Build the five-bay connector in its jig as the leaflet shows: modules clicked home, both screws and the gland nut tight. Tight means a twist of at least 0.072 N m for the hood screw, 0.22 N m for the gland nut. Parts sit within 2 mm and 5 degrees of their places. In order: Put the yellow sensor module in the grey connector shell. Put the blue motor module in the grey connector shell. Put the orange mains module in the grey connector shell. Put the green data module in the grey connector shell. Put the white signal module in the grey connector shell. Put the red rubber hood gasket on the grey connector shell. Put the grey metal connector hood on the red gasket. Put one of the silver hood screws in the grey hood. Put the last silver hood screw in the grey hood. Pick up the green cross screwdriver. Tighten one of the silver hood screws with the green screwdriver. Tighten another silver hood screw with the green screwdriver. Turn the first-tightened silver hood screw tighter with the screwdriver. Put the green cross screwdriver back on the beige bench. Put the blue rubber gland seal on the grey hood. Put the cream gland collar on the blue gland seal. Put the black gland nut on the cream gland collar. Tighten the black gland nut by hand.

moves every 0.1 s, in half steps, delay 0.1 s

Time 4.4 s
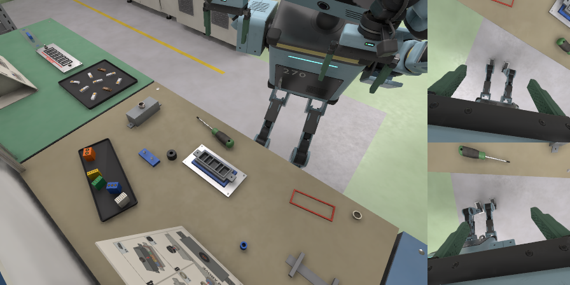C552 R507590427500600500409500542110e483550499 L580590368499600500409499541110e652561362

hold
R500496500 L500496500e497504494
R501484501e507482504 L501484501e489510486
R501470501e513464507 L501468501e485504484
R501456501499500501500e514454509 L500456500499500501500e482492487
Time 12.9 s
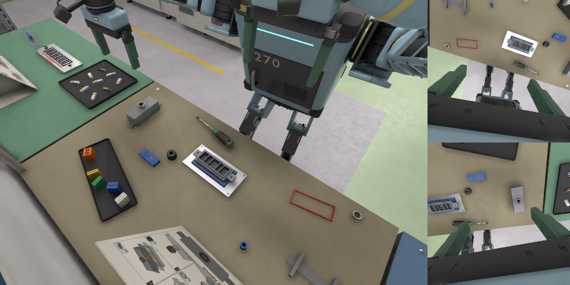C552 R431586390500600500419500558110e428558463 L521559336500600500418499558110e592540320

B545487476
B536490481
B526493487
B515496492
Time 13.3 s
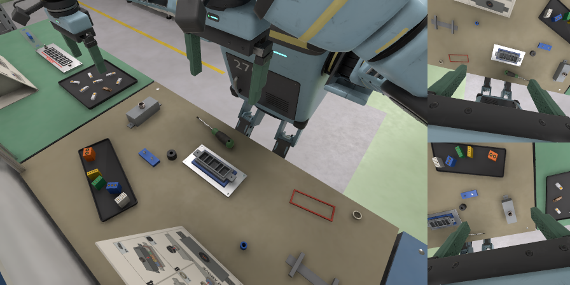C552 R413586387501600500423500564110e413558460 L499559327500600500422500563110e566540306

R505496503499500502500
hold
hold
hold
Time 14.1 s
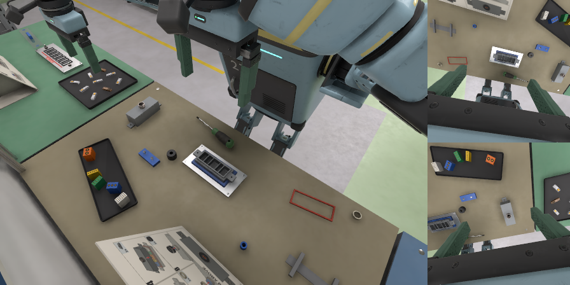C552 R411586387500600500423500564110e411558460 L497559326499600500423499564110e561540303

R499512490500494500460 L511508490e519496495
R494530475500484500460 L521520475e541492489
R491550455500472500460 L538538455e567496481
R490568441500462500460 L552550443e588496480
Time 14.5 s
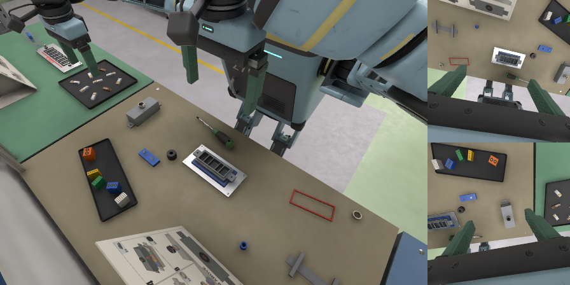C552 R410590384500600500418500558083e410559458 L500562323499600500423500564110e566540302

R487582435500456500467 L559560435e594502481
R486586434500452500500 L560564433e587520479
R486590436500452500500 L559572435e577542476
R486592436499452502500 L557576434e570554476
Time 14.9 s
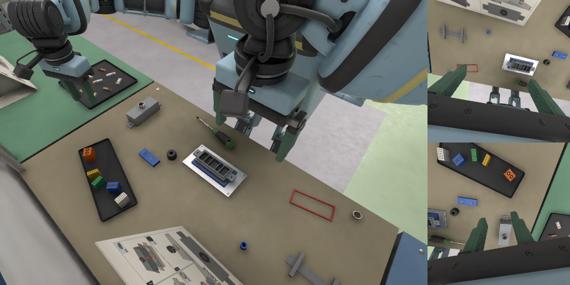C552 R408608370501600500404500527043e409564447 L513576309499600500423499564110e585541298

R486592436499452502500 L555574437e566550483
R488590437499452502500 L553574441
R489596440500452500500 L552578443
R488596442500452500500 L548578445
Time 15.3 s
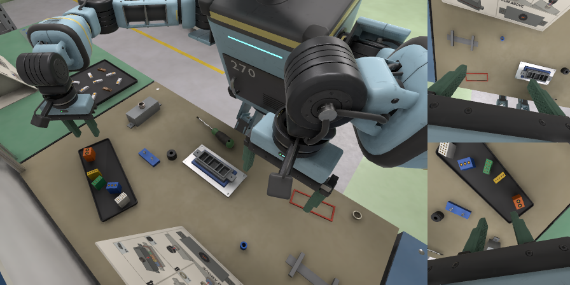C552 R406628356500600501400500491043e410573435 L526593296499600500423499564110e600552294

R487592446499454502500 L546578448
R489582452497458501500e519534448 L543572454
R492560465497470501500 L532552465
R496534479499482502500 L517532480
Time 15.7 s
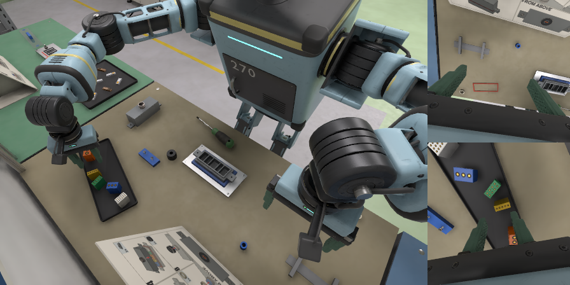C552 R404647345501600500409501460043e414582422 L536609285499600500423499564110e611563294

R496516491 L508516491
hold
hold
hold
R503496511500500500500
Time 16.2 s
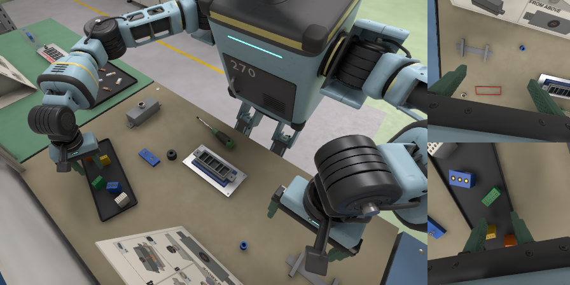C552 R403651344500600500411500455043e416584419 L537612283499600500423500564110e614565294

R508496526500498500500
R511496544
R514500555498496499500
R512502547
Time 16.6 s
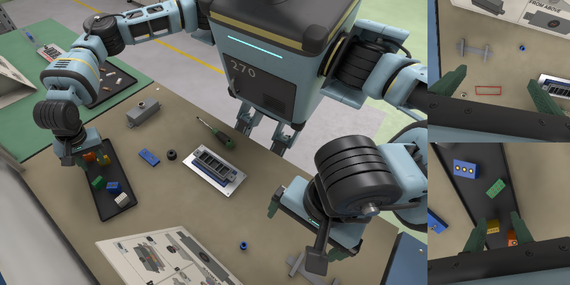C552 R405650349500600500411500454043e413584425 L537612283499600500423500564110e614565294

R508504530501498498500
R505504512
R502502504
hold
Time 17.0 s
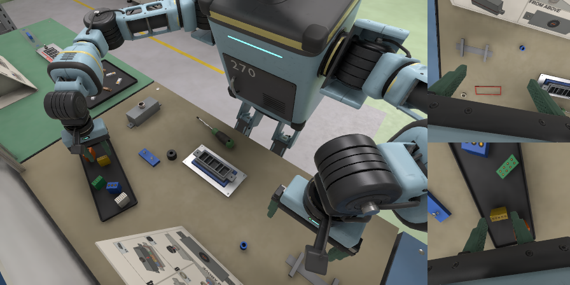C552 R406650356500600500412500452043e411584432 L537612283499600500423500564110e614565294

hold
R497510501
R496520502
R497526501
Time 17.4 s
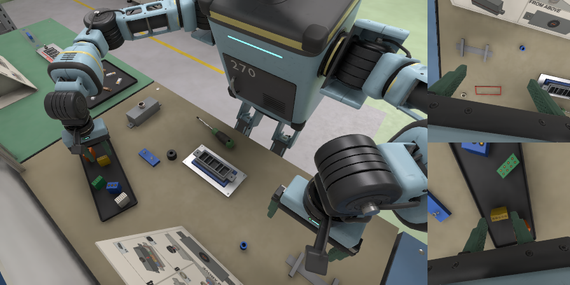C552 R406651356500600500412500452043e411585432 L537612283499600500423500564110e614565294

R498524499
R500514500
R500504500499502502460
R500500500499502502460
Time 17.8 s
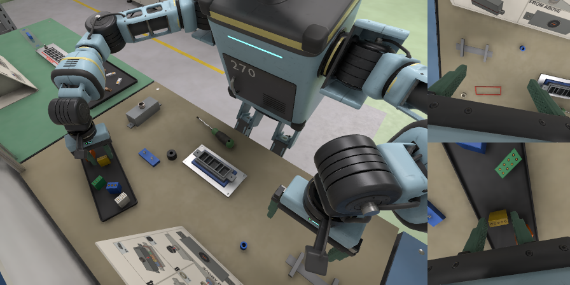C552 R406656356500600500412500452043e411587432 L537612283500600500423500564110e614565294

R500500500500500500463
hold
R500498500
R500486500e498486499
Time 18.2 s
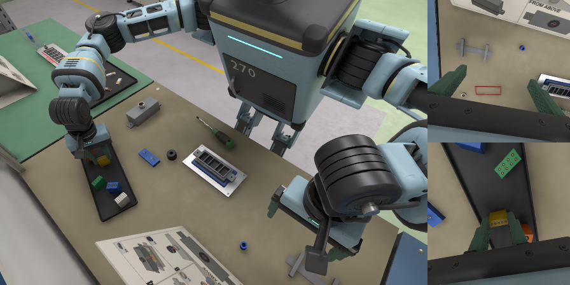C552 R406656356500600500412500453031e411587432 L537612283499600500423500564110e614565294

R502470501
R509448501
R520434498502498501500
R550438494502494501500
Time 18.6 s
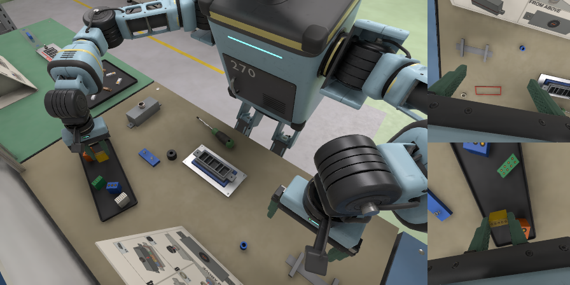C552 R407647356500600499412499453031e411583433 L537612283500600500423500564110e614565294

R582454490500490500500
R604466489500488500500e504480486
R615474486501486498500e507482472
R622482486501486498500e512488460
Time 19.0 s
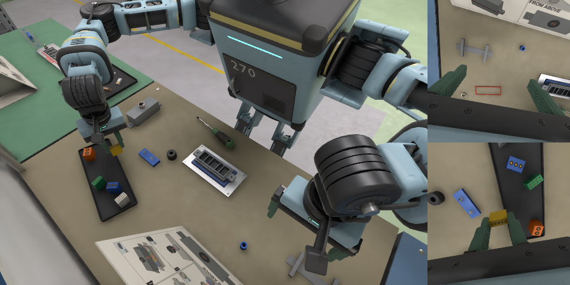C552 R426638355499600499416499446031e411578431 L537612283500600500423500564110e614565294

R624490487501486498500e516494454
R624494487500486500500e520496447
R626500486500486500500e525500438
R626502486501486498500e532500430
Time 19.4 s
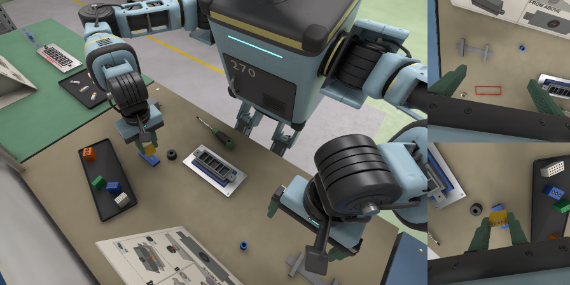C552 R453636353499600500422499437031e415576421 L537612283500600500423500564110e614565294

R625502485501486498500
R622510486500486500500
R621518487498486499500
R615522489498486499500
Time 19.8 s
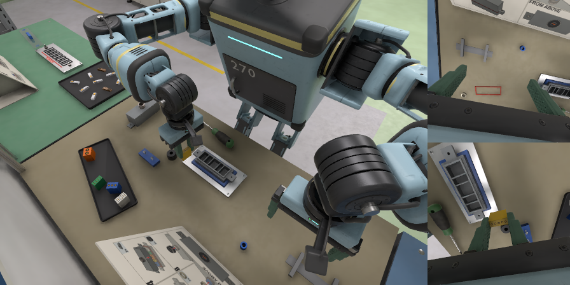C552 R480637350499600500429499429031e423577405 L537612283500600500423500564110e614565294

R607522488500488500500e560510433
R579516491501492498500e551506449
R550510494499494497500
R522506499
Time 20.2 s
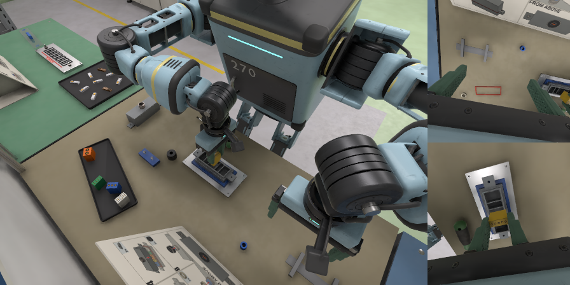C552 R500641348500600500435500424031e436579392 L538612283499600500423500564110e614565294

hold
hold
hold
R499510497
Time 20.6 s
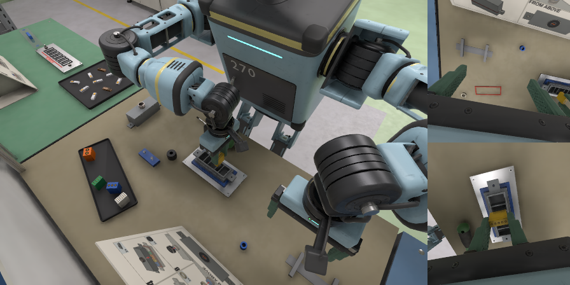C552 R502641348500600500435500424031e437580390 L537612283500600500423500564110e614565294

R499520497
R498526499
R500528500
R500528500
